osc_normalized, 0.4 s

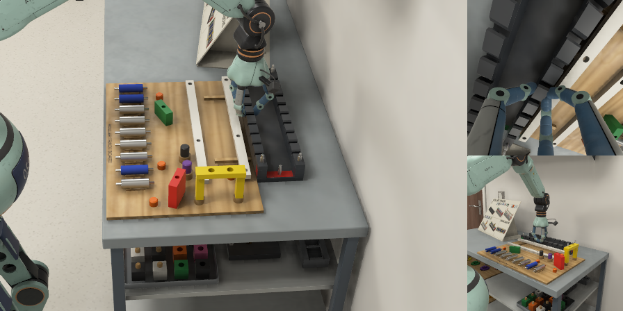R 595 139 904, 0 0 -100, -100 -1 0, 12, tips 0 -23 146, 7 6 143, -7 6 143. Base. Camera 340 -1303 1951, 13 77 -63, 99 -11 6

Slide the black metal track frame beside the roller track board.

[0.027, 0.000, 0.000, 0.000, 0.000, 0.000, 0.88, 0.000, 0.000, 0.000, 0.000, 0.000, 0.000, 0.000, 0.000, 0.000, 0.000, 0.000, 0.000]
